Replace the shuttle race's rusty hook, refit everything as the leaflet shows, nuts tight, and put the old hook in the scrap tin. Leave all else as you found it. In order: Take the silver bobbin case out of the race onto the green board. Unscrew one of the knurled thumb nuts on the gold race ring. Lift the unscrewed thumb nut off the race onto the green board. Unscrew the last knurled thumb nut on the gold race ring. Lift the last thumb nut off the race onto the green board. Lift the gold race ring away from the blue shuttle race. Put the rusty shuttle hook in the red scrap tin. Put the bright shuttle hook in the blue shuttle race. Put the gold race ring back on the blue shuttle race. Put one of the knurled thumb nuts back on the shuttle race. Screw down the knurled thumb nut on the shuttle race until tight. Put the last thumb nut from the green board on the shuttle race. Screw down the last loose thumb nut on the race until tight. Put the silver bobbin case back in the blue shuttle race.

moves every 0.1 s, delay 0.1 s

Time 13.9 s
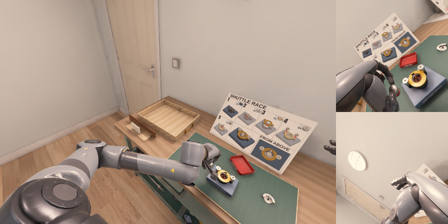C535 R610569301423483561563492577096t517487622i529606624m506607625r482607621e575626198 L543633339512599508426515435008t517472608i525440610m506456569r487459561e428593320

L483533508492501507500e493497498
L494533504494500505500t501499499
L499528501497500504500t501498499
L500521500498500502500
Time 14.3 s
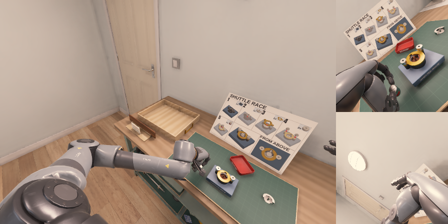C535 R610569301423483561563492577096t517487622i529606624m506607625r482607621e575626198 L538648341504600499424502435008t518472608i525440610m506456568r487459561e427594319

L500514499t500499499
L500509500
L500507500m500500501
L500506500i500503498
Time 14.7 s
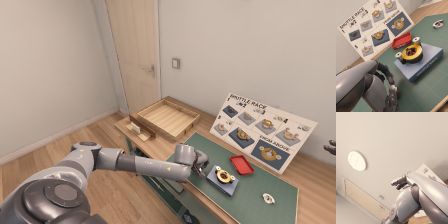C535 R610569301423483561563492577096t517487622i529606624m506607625r482607621e575626198 L538652341504600498424502434008t517472608i525440610m506456568r487459561e428596318

L500504500500499501500i500501500m500500501
L500501500500498501500t500501500i500499500m500500499
Lt500502500i500498500m500500499
Lt500503500i500497500
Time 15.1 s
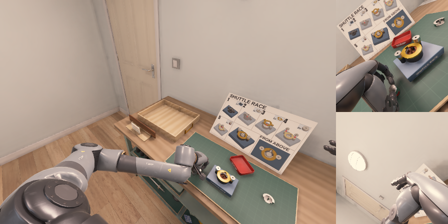C535 R610569301423483561563492577096t517487622i529606624m506607625r482607621e575626198 L538652341503600498426501433010t517474608i525439610m506456568r487459561e428596318

Lt500503500i500497500
Lt500506500i501492500m500500502r500500502
Lt500506500i501491499m500500504r500501504
Lt500503500m500500505r500501504
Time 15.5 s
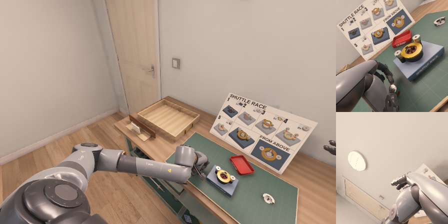C535 R610569301423483561563492577096t517487622i529606624m506607625r482607621e575626198 L538652341503600498426501433019t517479608i526432609m506456570r487459563e428596318

Lm500500504r500501503
Rr500499500 L500500500t500499500m500500503r500500502
Rr502482501 Lt500499500
Rr504452490 Lr500500501
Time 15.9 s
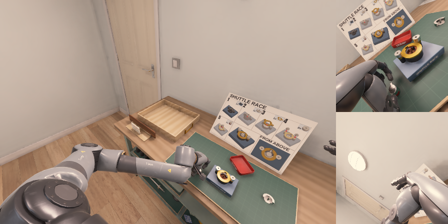C535 R610569301423483561563492577096t517487622i529606624m506607625r482602622e575626198 L538652341503600498426501433021t517479608i526428609m506456574r487460566e428596318

Rr505438462
Rr503456450
Rr501481462
Rr500497480
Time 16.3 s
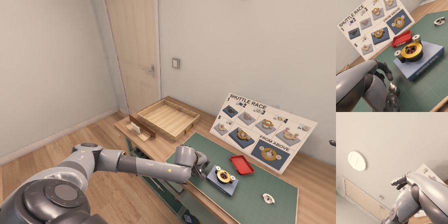C535 R610569301423483561563492577096t517487622i529606624m506607625r487540573e575626198 L538652341503600498426501433020t517479608i526428609m506456575r487460566e428596318

Rr500500492
Rt500502501i500498501m500498500r500500495 L500499500
Rt500507502i499493501m500492500 L500495500
Rt500511502i499489501m500488500 L500489500
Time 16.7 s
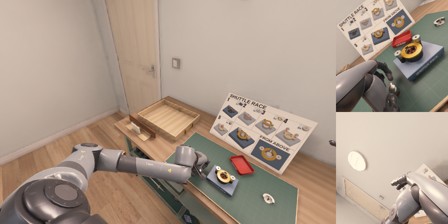C535 R610569301423483561563492577096t517489623i529603624m506604625r487540567e575626198 L538652341503600498426501433020t517479608i526428609m506456575r487460566e428596318

Rt500510501i499488500m500488500 L500482500502499499500
Rt500512500i499489500m500488500 L499477500504499498500
Rt500510500i499488500m500488500 L497470500506499496500
Rt500510500i499488500m500488500 L495464503508498495500e488488502
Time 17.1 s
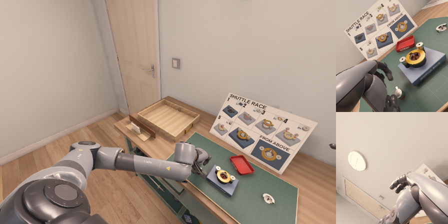C535 R610569301423483561563492577068t517504624i527588625m506588625r487540567e575626198 L538642341507600504427507432020t517479608i526428609m506456575r487460566e426594318

Rt500512500i499488500m500488500 L484464512510497495500
Rt500510500i499488500m500488500 L472469522511497494500
Rt500510500i499493500m500489500 L464477529511497494500
Rt500509500i500495500m500495500 L460484532510498495500
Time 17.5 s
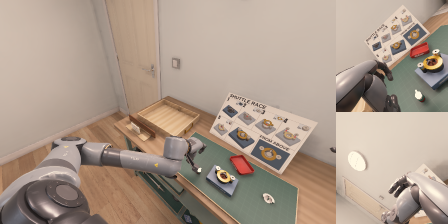C535 R610569301423483561563492577039t517517624i526573625m506572625r487540567e575626198 L526627351515597521431526432020t517479608i526428609m506456575r487460566e414585315

Rt500501500 L459490534508498496500
Rt501514497i499490498m500492498r500500498 L459493535506497497500e470469484
Rt500503500i500498500m500498500r500500499 L460496535504497499500
Rt500510498i500496499m500495499 L461498534503498500500
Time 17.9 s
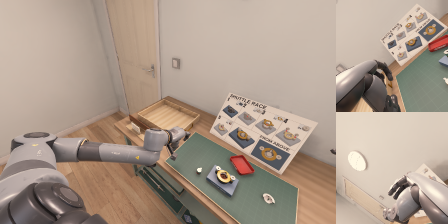C535 R610569301423483561563492577024t518526623i525566624m506567624r487540566e575626198 L511625364517594529434533432020t517479608i526428609m506456575r487460566e401573308

Rt499497501i500504501m500503501r500500501 L465500531502498501500
L470502526501497502500
L480507517501497502500
L489512509502498503500
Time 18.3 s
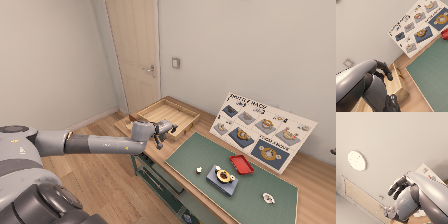C535 R610569301423483561563492577029t517524624i526570625m506570625r487540566e575626198 L498626375514594531436533431020t517479608i526428609m506456575r487460566e397566305

L496509504
L499503501
hold
hold
R499501501 L500500500
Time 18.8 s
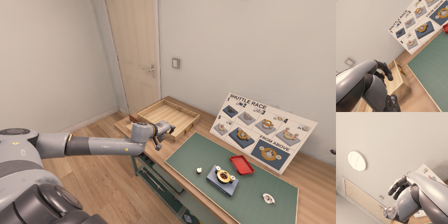C535 R610569301423483561563492577030t516524624i526570625m506570625r487540567e575626198 L497628376512594533436533431020t517479608i526428609m506456575r487460566e397568305

R496504505498499499500
R490510512494497498500e503500505
R482518521490494496500e504500511
R475526528486493494500e505500514
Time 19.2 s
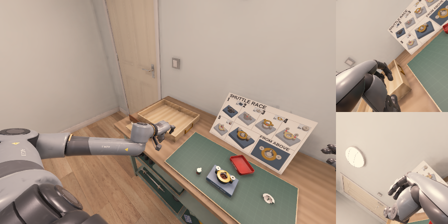C535 R606574306420491559559496580030t517524624i526570625m506570625r487540567e576626200 L497628376512594533436533431020t517479608i526428609m506456575r487460566e397568305

R467534534482491491500e507499517
R461541535478491488500e508498520
R458546534475491485500e509496522
R457549531473491482500e509495524
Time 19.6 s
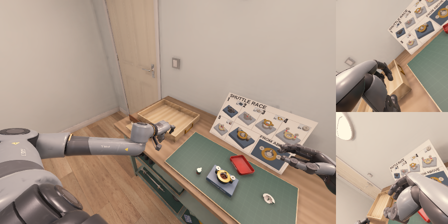C535 R587594322413526543548516586030t517524624i526570625m506570625r487540567e579625208 L497628376512594533436533431020t517479608i526428609m506456575r487460566e397568305

R458551526472493479500e510494526
R462550519471495475500e509494526
R469546512472498472500e509492526
R478539507476500470500e508491525
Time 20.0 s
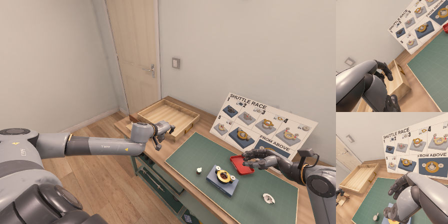C535 R572617328430569518552532579030t517524624i526570625m506570625r487540567e582622219 L497628376512594533436533430020t517479608i526428609m506456575r487460566e397568305

R485532502479502468500e507491524
R491523499483504468500e507491523
R496513497487506469500e506491520
R499506497491507471500e505492518
